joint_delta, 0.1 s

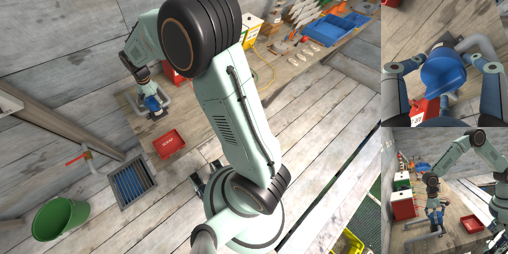R joints -16 29 89 -4 54 -8, 502 147 100, -1 -1 -100, 90 44 -2, 80, tips 0 -48 147, 41 24 146, -41 24 147. Torso joints 217. Base. Camera 31 179 645, 40 -22 -89, -48 -88 0

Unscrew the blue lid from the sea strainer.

R500500500500500500494t500500500i495497500m502499500 B500500500
